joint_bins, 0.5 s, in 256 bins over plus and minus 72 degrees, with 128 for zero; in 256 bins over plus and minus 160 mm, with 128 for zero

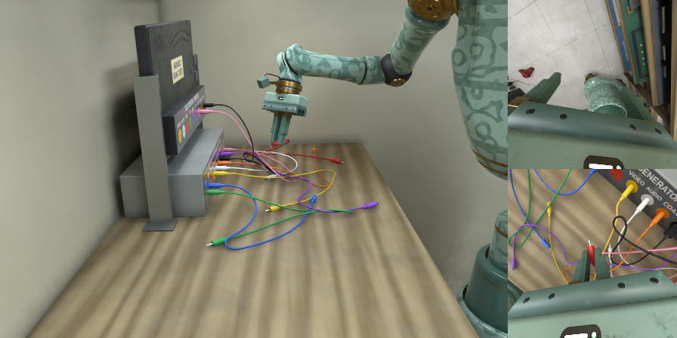R joints -40 28 62 112 94 -99 -2, 181 -590 902, 38 -1 -93, -2 -100 1, 11. L joints 29 -13 12 98 56 -164 59, 461 242 886, 0 0 -100, 0 -100 0, 110. Torso joints 372. Base. Camera 1176 181 1230, -72 -62 -31, -64 77 -5

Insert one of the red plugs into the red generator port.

163 135 96 115 77 129 208 0 128 127 129 128 128 127 128 255 127 128 128 128
